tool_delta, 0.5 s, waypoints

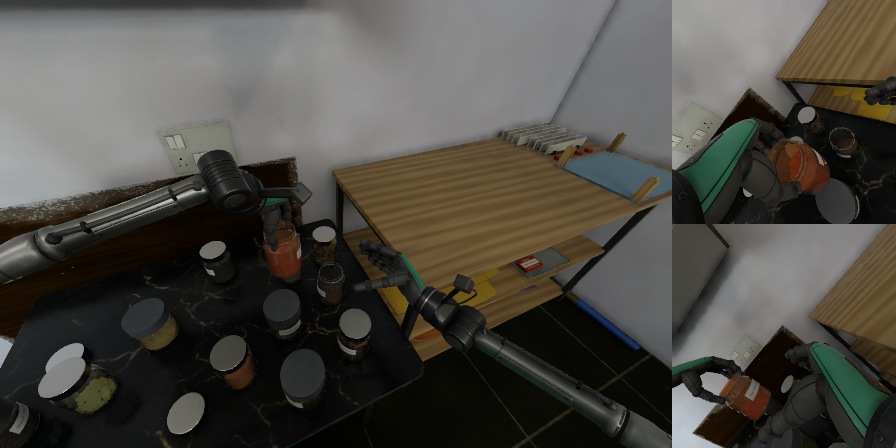R 57 430 363, -98 1 17, 17 -1 98, 96, tips 15 -14 122, 21 108 123, 4 109 125, -13 109 121, -28 104 102. L -122 379 406, 0 100 0, -14 0 -99, 59, tips 15 -11 125, 21 -85 126, 4 -84 126, -13 -77 121, -28 -79 109. Base. Head 0 36. Camera 1336, 0 66 76, 100 0 0

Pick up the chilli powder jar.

R500500500t500500500i500500500m500500500r500501500l499502499 L600515488500500499485t504456487i499526496m501519496r500500500l500500500 B500500500
